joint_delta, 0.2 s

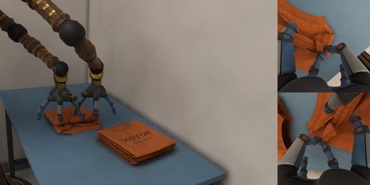R joints 101 64 -130 103 52 -61 -17, 388 -528 875, 3 2 -100, 78 62 4, 0, tips 0 -21 177, 115 0 177, 1 -2 177, -116 0 177. L joints -47 48 -81 56 49 -76 144, 213 -414 875, 2 3 -100, -79 -62 -4, 0, tips 0 16 177, 115 0 177, 0 -4 179, -115 0 177. Torso joints 614. Base. Camera -888 -1378 1489, 87 39 -30, 43 -90 7

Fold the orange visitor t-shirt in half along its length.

R490514477478520552493500t500525484i501500500m500464468r500500500 L467502503457498520500499t500473482i500500500m500542463r500500500 B500500500
